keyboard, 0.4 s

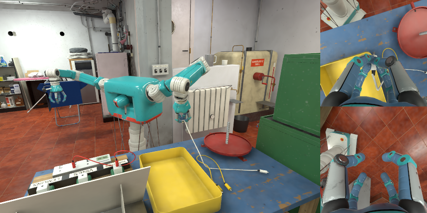R -789 336 1283, 0 100 0, -33 0 94, 48, tips 0 -31 123, 31 0 123, 0 30 123, -30 0 123. L 107 334 839, 11 91 40, 67 -37 65, 4, tips 0 3 120, 5 0 123, 0 -14 121, -15 0 121. Base. Camera 569, -1 30 95, 100 3 0

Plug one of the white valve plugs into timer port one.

L> a93 r13 w57 i11 q8 l1 x4
